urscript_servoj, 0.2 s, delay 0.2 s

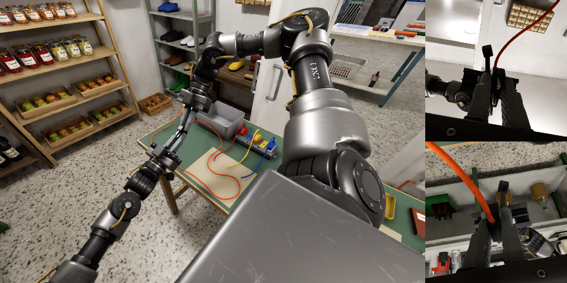R joints -54 120 44 96 -48 51 41, 492 -363 228, -7 66 -75, -99 -11 0, 14. L joints 46 -14 -72 62 -2 22 42, 489 -339 204, 10 -95 31, 99 10 0, 14. Torso joints 764. Camera 104 -63 614, 47 -55 -69, -76 -65 0
servoj([-0.9424, 2.0945, 0.7638, 1.6753, -0.8299, 0.8965, 0.7096]) # right
rq_move(223) # right
servoj([0.8060, -0.2468, -1.2497, 1.0848, -0.0274, 0.3912, 0.7281]) # left
rq_move(223) # left
set_torso([0.764])

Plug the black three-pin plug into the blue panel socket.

rq_move(255) # right
servoj([0.8042, -0.2458, -1.2498, 1.0921, -0.0271, 0.3843, 0.7272]) # left
rq_move(163) # left
